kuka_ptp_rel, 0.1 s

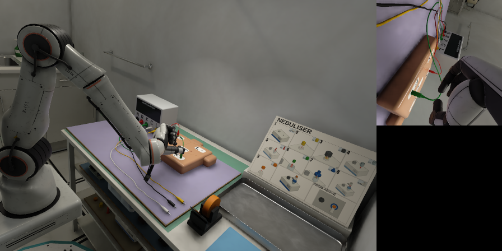R joints 43 9 132 76 79 120, 600 -178 940, 93 -20 -31, 22 97 3, 7, tips 24 46 154, 25 87 156, 9 62 105, -14 57 94, -31 55 84. Torso joints 400. Base. Camera -98 -721 1424, 74 54 -39, 64 -75 16

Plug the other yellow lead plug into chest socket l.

PTP_REL {A1 0.38, A2 -0.26, A3 -0.28, A4 -0.90, A5 0.36, A6 0.52}
GRIP(6.6)
